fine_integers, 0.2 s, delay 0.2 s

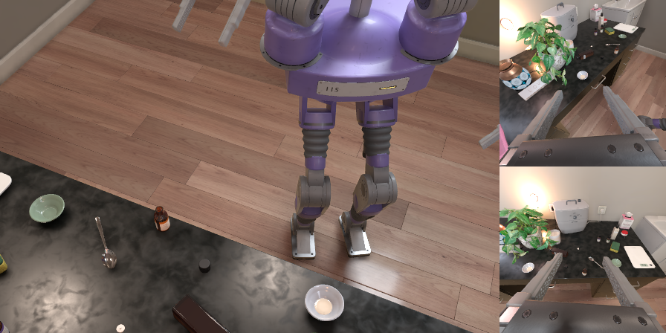R 291 -387 400, 74 -45 -49, -53 -85 -2, 80. L 520 86 299, 25 -78 -58, -95 -32 1, 80. Camera 1028 -343 927, -64 3 -77, 5 100 0
29121,-38681,40050,24092,-7062,14120,8000,51973,8555,29909,19430,-13874,9956,8000

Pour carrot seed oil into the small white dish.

29408,-38996,39058,24204,-6947,14038,7700,51973,8555,29909,19430,-13874,9956,8000
